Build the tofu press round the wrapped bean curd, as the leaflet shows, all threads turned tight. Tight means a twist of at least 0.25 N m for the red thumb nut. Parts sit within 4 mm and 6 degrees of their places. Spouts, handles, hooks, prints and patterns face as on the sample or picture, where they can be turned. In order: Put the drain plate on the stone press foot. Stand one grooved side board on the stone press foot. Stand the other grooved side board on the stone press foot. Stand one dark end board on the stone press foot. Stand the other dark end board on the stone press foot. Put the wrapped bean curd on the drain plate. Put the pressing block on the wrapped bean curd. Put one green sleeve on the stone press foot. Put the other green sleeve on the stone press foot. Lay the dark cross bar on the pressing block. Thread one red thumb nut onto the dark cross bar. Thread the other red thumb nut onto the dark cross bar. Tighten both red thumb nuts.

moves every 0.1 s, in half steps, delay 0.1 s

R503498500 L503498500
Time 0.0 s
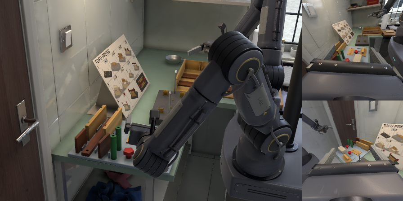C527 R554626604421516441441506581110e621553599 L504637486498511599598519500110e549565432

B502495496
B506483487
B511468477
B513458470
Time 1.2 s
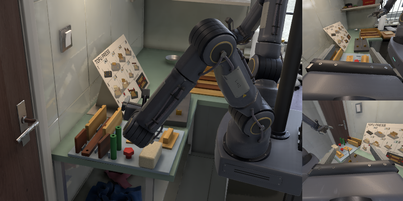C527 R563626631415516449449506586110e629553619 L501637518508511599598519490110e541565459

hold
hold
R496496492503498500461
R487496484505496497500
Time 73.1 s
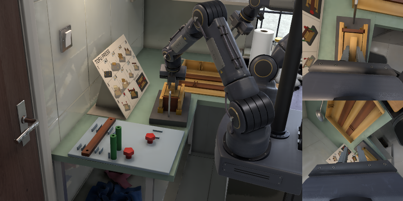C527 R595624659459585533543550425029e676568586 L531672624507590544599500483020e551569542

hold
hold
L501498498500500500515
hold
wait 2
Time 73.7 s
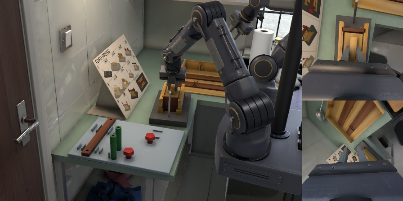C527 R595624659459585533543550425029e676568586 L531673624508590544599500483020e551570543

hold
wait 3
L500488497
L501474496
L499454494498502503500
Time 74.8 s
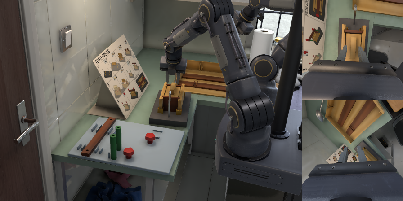C527 R595624659459585533543550425029e676568586 L530661621505592540598504480035e557565539

L451468405479514517500
L447480397478514518500
L444490394476514517500
L443496391475514516500
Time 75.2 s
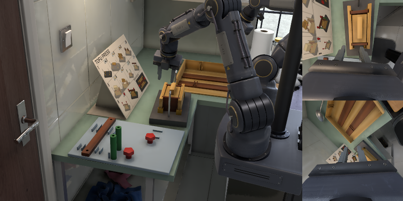C527 R595624659459585533543550425029e676568586 L520654604497596527595512470045e559559531

L442500390475514516500
L443504391475516516500
L442504393475516516500
L445506395474514513500
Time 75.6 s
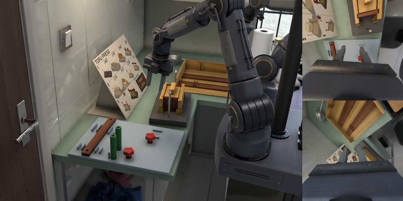C527 R595624659459585533543550425029e676568586 L508654581487599510589516458045e559556524

L445508395473514512500
L445510392473514512500e486498482
L444510394473514512500
L445514392474514510500
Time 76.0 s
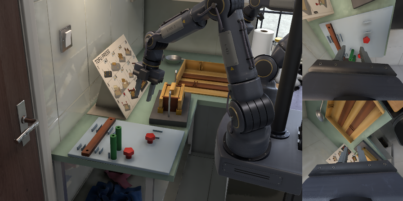C527 R595624659459585533543550425029e676568586 L496656560479597494583515446045e557555520

L447516397473514509500
L445520395471514508500
L449524403473514509500
L458532418477512507500
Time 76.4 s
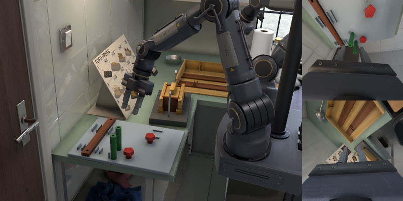C527 R595624659459585533543550425029e676568586 L484659539471593478576508435045e554556519

L468534437481510505500
L480530461485506503500
L492522481
L498512493496500502500
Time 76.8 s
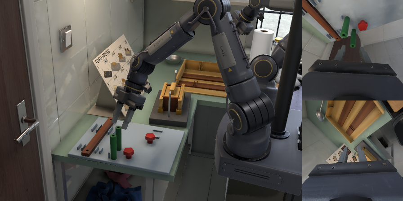C527 R595624659459585533543550425029e676568586 L477666525466588467570501429045e549560524

L501504496499500502500
hold
hold
L498504499
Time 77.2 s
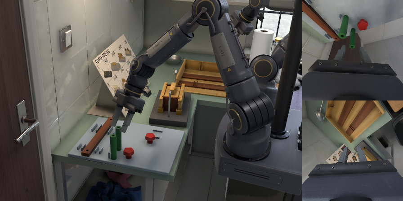C527 R595624659459585533543550425029e676568586 L477668524465587466570500429045e549561526

L495514493
L490526490
L487534484
L485538483
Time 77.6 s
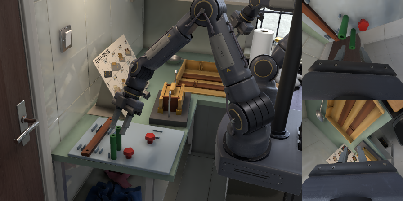C527 R595624659459585533543550425029e676568586 L475670523465587466570500429045e547562527

L485538483
L489530488
L492520491500500500473
L498510493
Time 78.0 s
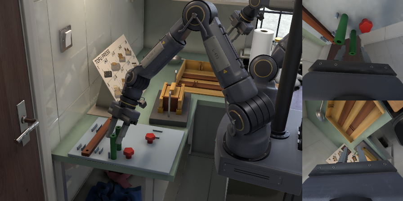C527 R595624659459585533543550425029e676568586 L472678520465587466570500429045e542567530

hold
L501500498
hold
hold
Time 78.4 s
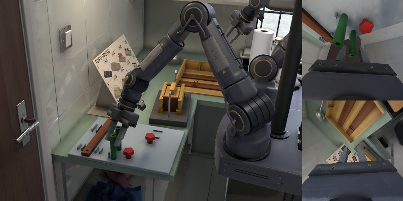C527 R595624659459585533543550425029e676568586 L472680520465587465570500429032e541568531

hold
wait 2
L501488498
L501472498500502500500
L501446498500508500500
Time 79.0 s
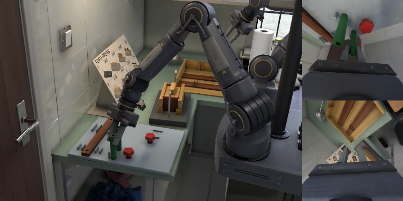C527 R594624659459585533543550425029e676568586 L472678520465587466570500429021e542566529

L503426502500514500500
L510408513500522500500
L520400529500528500500
L534406547500530500500
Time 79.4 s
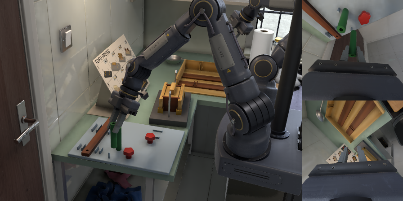C527 R595624659459585533543550425029e676568586 L473662522461587470561500421021e551556518

L545418566500532500500
L556438580500532500500
L563454585500532500500
L568466592500532500500
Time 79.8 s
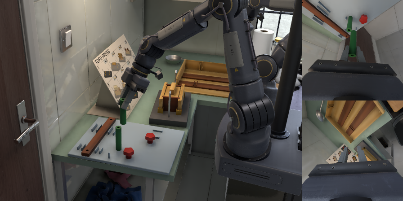C527 R595624659459585533543550425029e676568586 L481648534456587479544500410021e560551511

L568474592500532500500
L568476592500532500500
L568476595501532498500
L569476596501534498500
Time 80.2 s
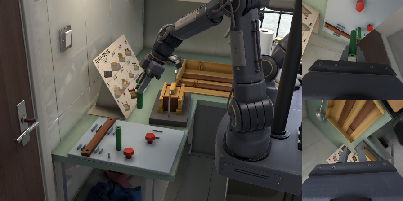C527 R595624659459585533543550425029e676568586 L495642553452587489522500402021e567549509

L569476596500534500500
L569476593500532500500
L568478592500532500500
L566482588501530498500
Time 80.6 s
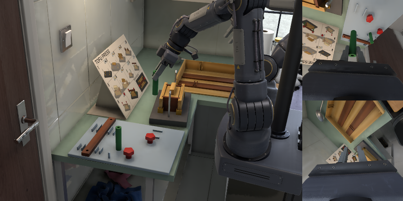C527 R595624659459585533543550425029e676568586 L510637573451587501498500400021e572549512

L561490581501528498500
L549502564500524500500
L532514543500518500500
L517522521500510500500
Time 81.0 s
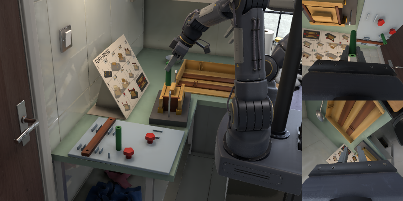C527 R595624659459585533543550425029e676568586 L523635590452587510478500402021e574550517

L505524504
L500518497
L498510496
L500506497
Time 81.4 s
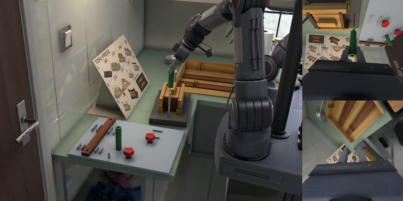C527 R595624659459585533543550425029e676568586 L525639593453587512474499403021e574551520

L500504497
hold
hold
hold
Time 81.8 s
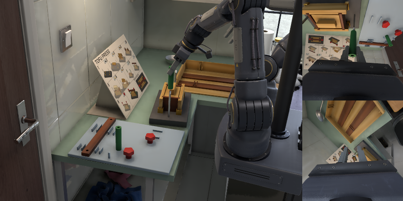C527 R595624659459585533543550425029e676568586 L525641593453587512474499403021e574551521

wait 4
L498508496
L498516493
L498524493
L500524497
L501524498
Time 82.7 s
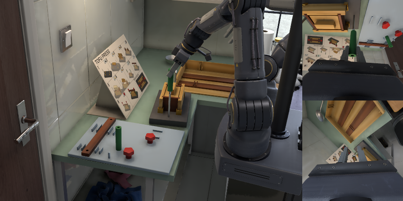C527 R595624659459585533543550425029e676568586 L524644592453587512474500403021e574552523

L501520498
L500512497
hold
hold
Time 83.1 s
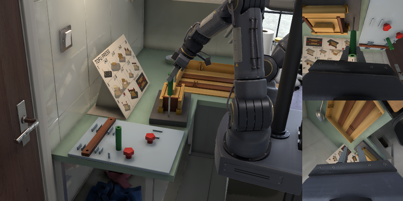C527 R595624659459585533543550425029e676568586 L524648593453587512474499403021e574553524

hold
L501508498
L501522498
L500544497
L500562497
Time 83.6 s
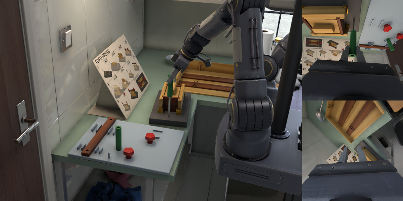C527 R595624659459585533543550425029e676568586 L524650593453587512474499403021e575553526

L500574497
L500578497
L500570497
L500556497
